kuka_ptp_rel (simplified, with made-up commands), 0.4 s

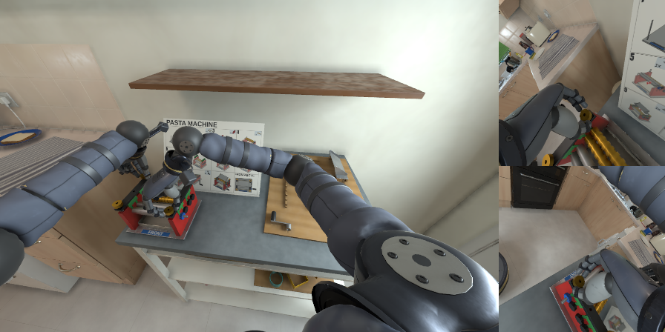R joints 70 29 -61 100 84 -76 -15, 504 -15 143, 0 -1 -100, 19 98 -1, 25, tips 14 27 125, 24 66 125, 6 67 125, -10 40 61, -22 41 56. L joints 87 2 -80 53 45 -88 78, 712 25 143, 0 -1 -100, -88 -48 0, 26, tips 15 -26 124, 24 -67 125, 6 -67 126, -10 -41 62, -21 -39 56. Torso joints 684. Base. Head -33 39. Camera 122 -48 547, 65 -43 -63, -55 -84 0

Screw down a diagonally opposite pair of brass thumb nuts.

R: PTP_REL {A1 0.50, A2 -2.50, A3 0.69, A4 -5.83, A5 7.07, A6 -4.22, A7 -15.14}
R: GRIP(17.0)
R: SET_thumb({thumb_x 0.5, thumb_y -5.2, thumb_z -0.8})
R: SET_index({index_x 0.1, index_y -4.9, index_z 0.0})
R: SET_middle({middle_x 0.0, middle_y -0.4, middle_z 0.3})
L: PTP_REL {A1 0.74, A2 -6.66, A3 0.44, A4 -11.14, A5 -1.50, A6 -4.65, A7 6.74}
L: GRIP(18.2)
L: SET_thumb({thumb_x 0.1, thumb_y 5.7, thumb_z 0.1})
L: SET_index({index_x 0.0, index_y 3.6, index_z -0.1})
L: SET_middle({middle_x 0.0, middle_y 4.0, middle_z -0.2})
